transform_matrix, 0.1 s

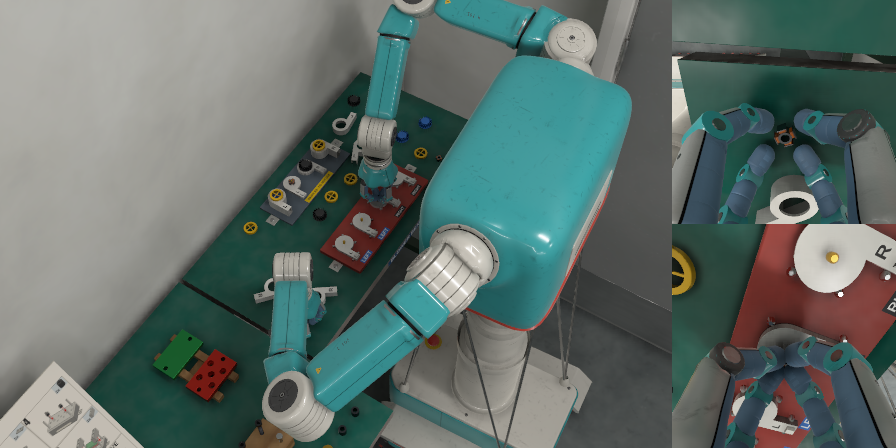R 333 -45 836, 0 1 -100, -89 45 0, 3, tips 0 -7 121, 10 0 121, 0 9 121, -8 0 121. L 324 303 815, 0 0 -100, 71 70 0, 25, tips 0 19 123, 19 0 123, 0 -19 123, -19 0 123. Base. Camera -232 948 2415, 32 -46 -83, -86 -50 -6
right matrix: -0.449 -0.894 0.001 0.333 -0.894 0.449 0.006 -0.045 -0.006 0.001 -1.000 0.836; gripper: 0.003; thumb: 0.000 -0.007 0.121; index: 0.010 0.000 0.121; middle: 0.000 0.009 0.121; ring: -0.008 0.000 0.121
left matrix: -0.704 0.710 0.004 0.324 0.710 0.704 -0.004 0.303 -0.006 0.000 -1.000 0.815; gripper: 0.025; thumb: 0.000 0.019 0.123; index: 0.019 0.000 0.123; middle: 0.000 -0.019 0.123; ring: -0.019 0.000 0.123
base: 0.000 0.000 0.000

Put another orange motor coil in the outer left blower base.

right matrix: -0.448 -0.894 -0.002 0.333 -0.894 0.448 0.003 -0.046 -0.002 0.003 -1.000 0.826; gripper: 0.001; thumb: 0.000 -0.002 0.118; index: -0.003 0.000 0.114; middle: 0.000 -0.004 0.114; ring: 0.005 0.000 0.114
left matrix: -0.703 0.711 0.005 0.325 0.711 0.703 -0.003 0.303 -0.006 0.001 -1.000 0.811; gripper: 0.026; thumb: 0.000 0.019 0.124; middle: 0.000 -0.020 0.124; ring: -0.020 0.000 0.123
